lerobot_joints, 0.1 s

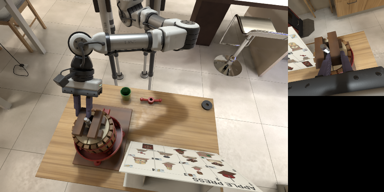R joints -37 104 75 114 107 82 -67, 768 -197 1021, 62 -15 -77, -24 -97 0, 25. Torso joints 561. Base. Camera 995 -36 1504, -49 9 -86, 11 99 4
{"j1.pos": -36.8, "j2.pos": 103.7, "j3.pos": 75.2, "j4.pos": 114.2, "j5.pos": 107.4, "j6.pos": 81.6, "j7.pos": -67.1, "grip.pos": 23, "t1.pos": 561.5, "forward.pos": 0.0, "left.pos": 0.0, "turn_left.pos": 0.0}

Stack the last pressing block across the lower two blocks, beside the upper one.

{"j1.pos": -37.1, "j2.pos": 103.1, "j3.pos": 76.0, "j4.pos": 115.0, "j5.pos": 108.3, "j6.pos": 81.1, "j7.pos": -67.6, "grip.pos": 0, "t1.pos": 561.5, "forward.pos": -0.1, "left.pos": 0.2, "turn_left.pos": 0.0}
